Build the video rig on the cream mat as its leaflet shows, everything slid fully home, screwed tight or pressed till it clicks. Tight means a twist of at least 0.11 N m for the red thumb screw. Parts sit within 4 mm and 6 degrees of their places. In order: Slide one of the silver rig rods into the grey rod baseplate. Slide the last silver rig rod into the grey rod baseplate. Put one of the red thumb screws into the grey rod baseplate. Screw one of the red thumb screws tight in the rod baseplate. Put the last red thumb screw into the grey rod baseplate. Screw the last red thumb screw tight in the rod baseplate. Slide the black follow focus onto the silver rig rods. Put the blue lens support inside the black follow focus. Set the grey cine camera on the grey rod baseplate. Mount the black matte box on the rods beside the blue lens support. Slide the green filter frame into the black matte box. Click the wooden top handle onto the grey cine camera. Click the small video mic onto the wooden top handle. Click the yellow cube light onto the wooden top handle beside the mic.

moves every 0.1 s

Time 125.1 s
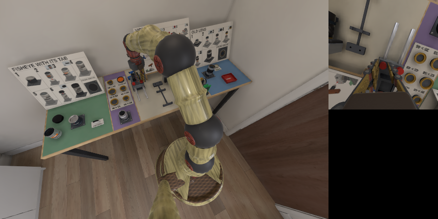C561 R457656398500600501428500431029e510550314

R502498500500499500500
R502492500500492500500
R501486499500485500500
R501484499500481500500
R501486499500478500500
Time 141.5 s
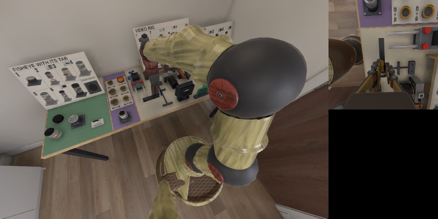C561 R483646362499600504462496592013e533533277

R475527486
R482517495
R489508504
R495502506
hold
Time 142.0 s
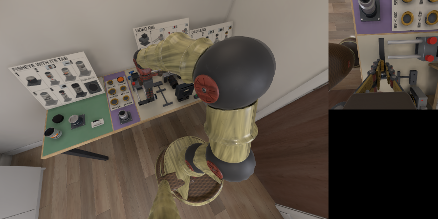C561 R476653362499600504461496592013e529535281

hold
hold
hold
hold
hold
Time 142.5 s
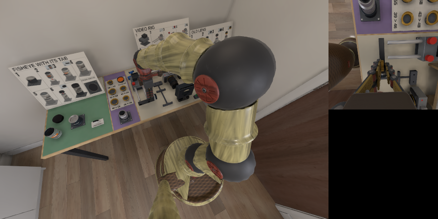C561 R476653362498600504461496592013e528535281

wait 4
R502498500
R503498500
hold
hold
hold
R500498503
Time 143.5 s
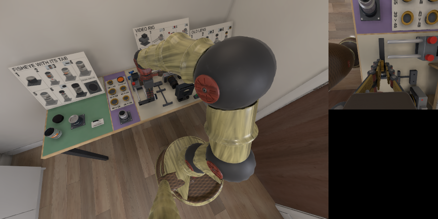C561 R476653362498600504461496592013e529535281

R498497507
R498497508
R498497507501500500500
R499497506
R499498505
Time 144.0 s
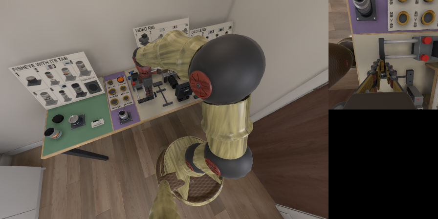C561 R475653366499600504461495592013e527536284

hold
R501498501
hold
hold
R497498509
R493498519
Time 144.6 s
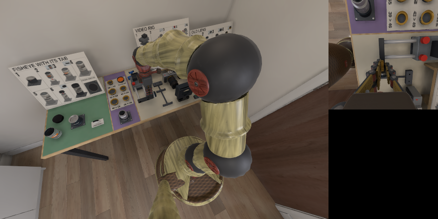C561 R474653368499600505461495592013e526537287

R490498525
R490498526
R490498526
R490498526
R490498526
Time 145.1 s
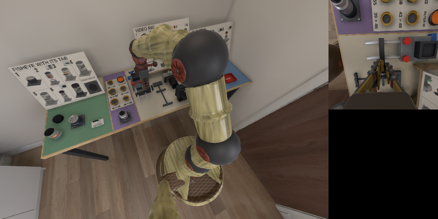C561 R468652382499600504461496592013e519541298

R490499526
R492499523
R493498520
R495498515
R497499509
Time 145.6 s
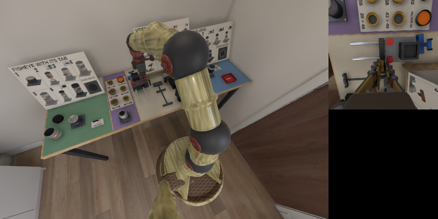C561 R463652393499600504461496592013e515545307

R499499504
R500499503
hold
hold
R500499501
R500499500502500501515
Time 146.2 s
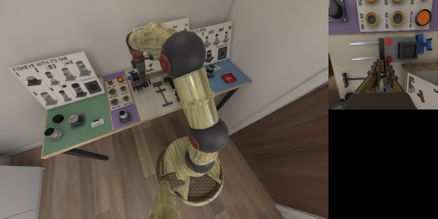C561 R463652395499600503461497592013e513546309

hold
hold
hold
R502498499
hold
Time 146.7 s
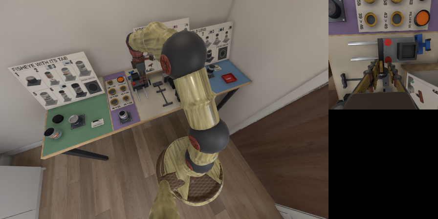C561 R463652395499600504461496592028e514546308

hold
hold
hold
R501488499
R501476498
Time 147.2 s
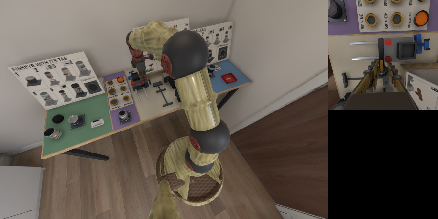C561 R463649395498600504461496592028e515545307

R501468499500501500500
R500468500500504501530
R494478505499513506500
R488489511498521510500
R486499514498525511500
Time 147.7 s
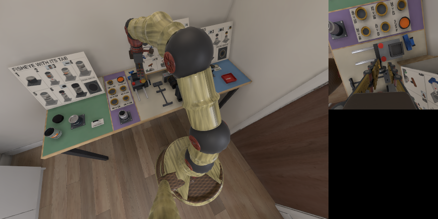C561 R460639397491600504479494598028e516543306

R485502515498527512500
R485504514499528513500
R486504514501528513500
R486504514503527512500
R485504515504527512500
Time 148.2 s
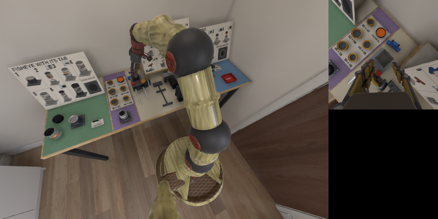C561 R450641406471595515536496593058e517545308

R485504515505527512500
R485504515507528511500
R485503515508528510500
R486504515508527510500
R487506515508523509500
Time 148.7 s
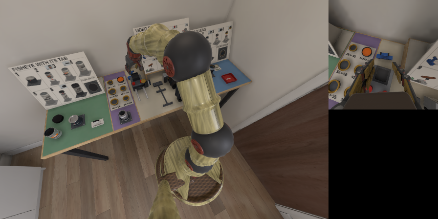C561 R442644414468586539575498566058e516545304

R489510514507518506500
R491512511504510504500
R494511508502504502500
R498506504
hold
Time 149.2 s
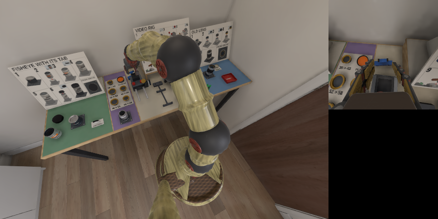C561 R438650420470581550586500552058e512548307

hold
hold
hold
hold
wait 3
R498506504
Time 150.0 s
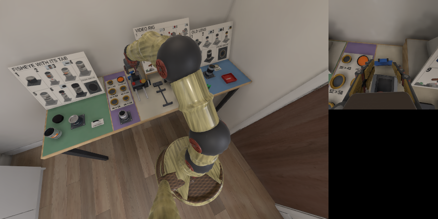C561 R438650420470581550585500552058e511548307

R495515510
R494521513
R494520512
R495515509
R496510506
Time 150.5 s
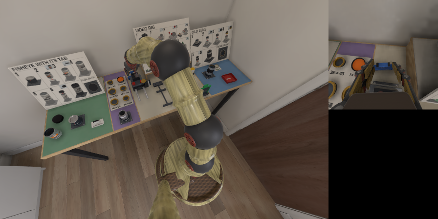C561 R434661426470582550585500552058e507554314

R499504503
hold
hold
R501498500500500500460
R501498500500500500460
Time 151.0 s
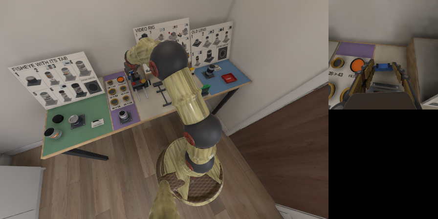C561 R434662427470581550585499552058e506555316

R501498500500500500460
R501498499
hold
R501498499500500500460
R501498499500500500460
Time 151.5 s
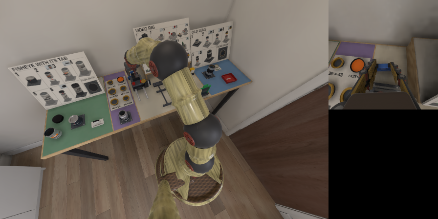C561 R434662427470582550585499552043e506555316

R501498499500500500490
R501498499500500501490
R501498500500500501490
R502498500500500500500
hold
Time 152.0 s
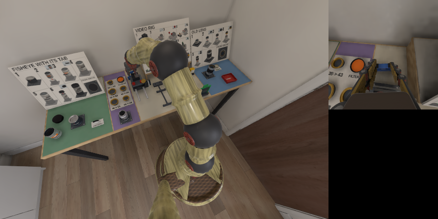C561 R434662427470582550585500552043e506555316

R501498499
hold
hold
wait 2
R501487499
R502475498
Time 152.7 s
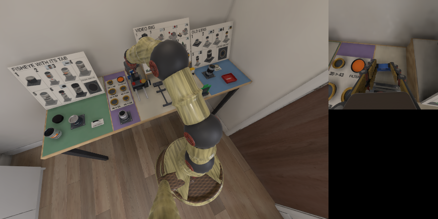C561 R434659427470581550585500552043e506555315

R504461493500501500500
R507454488
R508448484500502500500
R510449481500502500500
R513455474500502500500
